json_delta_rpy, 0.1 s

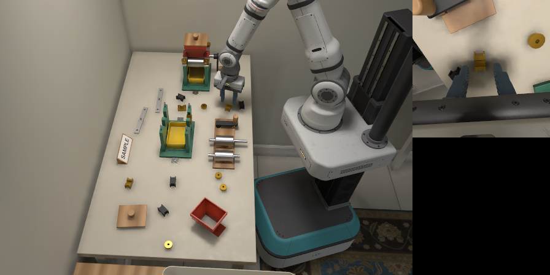R 341 -231 50, -1 1 -100, 81 -58 -1, 38. Base. Camera 712 797 1142, -16 -61 -77, -96 27 -1

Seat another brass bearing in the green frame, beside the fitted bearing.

{"arm": {"position": {"x": -0.4, "y": 0.0, "z": -7.6}}}
